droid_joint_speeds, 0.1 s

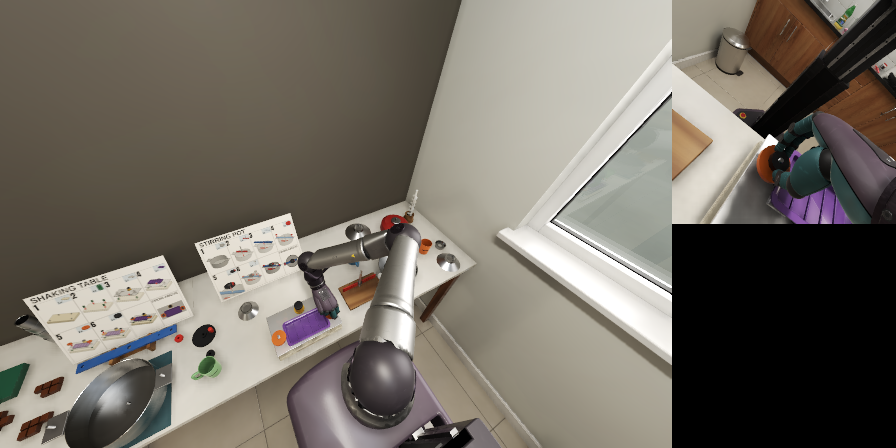R joints 46 93 58 96 108 -88 39, 372 -44 112, -1 -2 -100, -99 -12 1, 20, tips 11 29 124, 23 63 125, 7 64 125, -10 43 56, -22 42 51. Torso joints 901. Base. Camera 15 115 990, 63 -32 -71, -46 -89 0

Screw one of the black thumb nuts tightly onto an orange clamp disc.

[0.00, 0.00, 0.00, 0.00, 0.00, 0.00, 0.00, 0.95, 0.000, 0.000, 0.000, 0.000, 0.000, 0.000, 0.000, 0.000, 0.000, 0.000, 0.000, 0.000, 0.000, 0.000, 0.000, 0.000, 0.000, 0.000, 0.00]
